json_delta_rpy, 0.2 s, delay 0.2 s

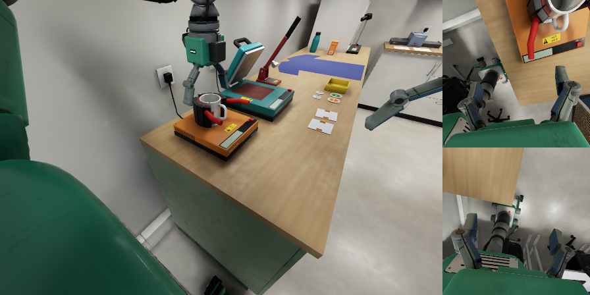R 398 -71 286, 0 0 -100, 0 -100 0, 116. L 423 328 239, 1 0 -100, 100 -8 1, 116. Camera 110 53 419, 61 45 -66, 60 -80 0

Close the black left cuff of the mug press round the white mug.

{"left": {"position": {"x": -0.6, "y": 0.3, "z": 0.9}}}
